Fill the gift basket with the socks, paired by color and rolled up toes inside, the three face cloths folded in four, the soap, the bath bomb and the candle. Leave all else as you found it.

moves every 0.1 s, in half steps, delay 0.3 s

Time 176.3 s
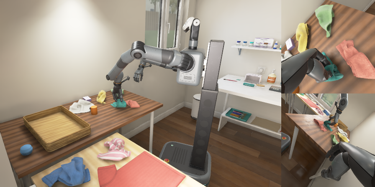C521 R498637700500600500443500418040t517518624i526576624m506575625r485575621e594598698 L460649585533585459554447434004t516464623i524444624m506442624r487447621e495539533

L492514510483494483500t502493498i500504499e498560542
L493512506486496486500m500502500r500501500e500556528
L499508502492498493500t501495499i500503499
Lt501496499m500501500
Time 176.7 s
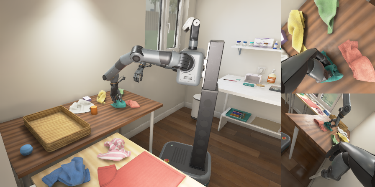C521 R498637700500600500443500418040t517518624i526576624m506575625r485575621e593598698 L458651588550571449550429450004t516464623i524444625m506443624r487448621e494551547

Lt501497499i500502499
Lr500501500
Lt501497500i500502500
L498500499503500503500t501497500
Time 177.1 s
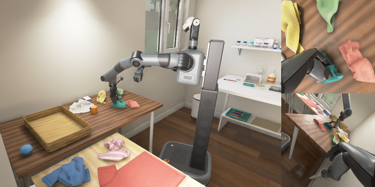C521 R498637700500600500443500418040t517518624i526576624m506575625r485575621e593598697 L457652588554565447546424454005t516465624i524444625m506443625r487449621e494555549

L496498499512500513500t501499500i500499500m500499500r500496500
L497496501522500521500t500501500i500497500m500497500r499492500e499444463
L499496502526500526500t500504500i501493500m500494500r499492499e502436467
L497498501526500526500t500502500i500497500m500497500r499493500e505444472
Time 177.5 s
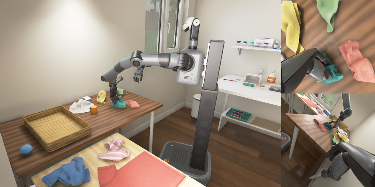C521 R498637700500600500443500418040t517518624i526576624m506575625r485575621e593598697 L457652588553566447547425454006t516466624i524443625m506443625r487449621e494554549

L497500503526500526500t500506499i501494499m500494499r499491500e507452472
L497500503526498527500t500502499i500498499m500498499r500495500
L497496501526498527500t500505500i501494500m500495500r499493500
L498496499526500526500t500502500i500497500r500497500
